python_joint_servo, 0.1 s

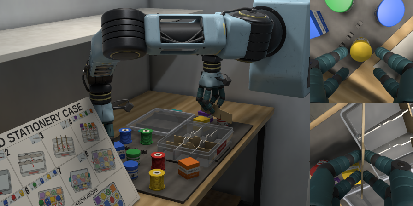R joints 79 50 -99 128 74 -81 12, 347 -141 119, 0 -1 -100, 39 92 -1, 0, tips 19 -5 130, 19 8 130, -19 7 130, -19 -6 131. L joints 100 52 -124 97 93 -63 -1, 479 275 96, 0 0 -100, -73 69 0, 39, tips 19 28 131, 19 -27 131, -19 -28 131, -19 27 131. Torso joints 729. Base. Camera -291 1129 580, 54 -79 -30, -83 -56 -1
right.servo_j([1.380, 0.876, -1.721, 2.229, 1.289, -1.419, 0.218])
right.gripper.move(0.000)
right.move_thumb(0.019, -0.005, 0.130)
right.move_index(0.019, 0.008, 0.130)
right.move_middle(-0.019, 0.007, 0.130)
right.move_ring(-0.019, -0.006, 0.131)
left.servo_j([1.738, 0.912, -2.162, 1.695, 1.623, -1.101, -0.016])
left.gripper.move(0.039)
left.move_thumb(0.019, 0.028, 0.131)
left.move_index(0.019, -0.027, 0.131)
left.move_middle(-0.019, -0.028, 0.131)
left.move_ring(-0.019, 0.027, 0.131)
torso.move(0.729)
base.move(0.000, 0.000, 0.000)

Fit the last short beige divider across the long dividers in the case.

right.servo_j([1.384, 0.756, -1.722, 2.155, 1.294, -1.415, 0.033])
right.move_thumb(0.019, 0.006, 0.125)
right.move_index(0.019, -0.009, 0.121)
right.move_middle(-0.019, -0.011, 0.121)
right.move_ring(-0.019, 0.010, 0.121)
left.servo_j([1.738, 0.911, -2.162, 1.696, 1.621, -1.101, -0.015])
